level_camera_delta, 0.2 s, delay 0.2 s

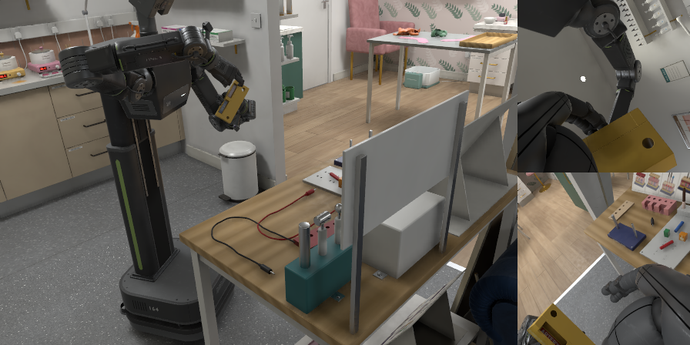R -118 306 1337, -13 49 86, 88 46 -13, 81, tips 13 -9 104, 20 87 105, 5 87 105, -8 34 55, -18 33 50. L -130 437 1447, 17 -13 -98, 78 62 5, 50, tips 11 -6 105, 19 -68 105, 5 -68 105, -8 -36 47, -18 -35 43. Base. Camera 1495, -3 43 90, 100 6 0

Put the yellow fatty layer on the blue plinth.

R500500500t500499501i500500500m500500500r500501500l500500500 L482440450480510478485t503461490i499519496m500520494r500500500l500500500 B500500500
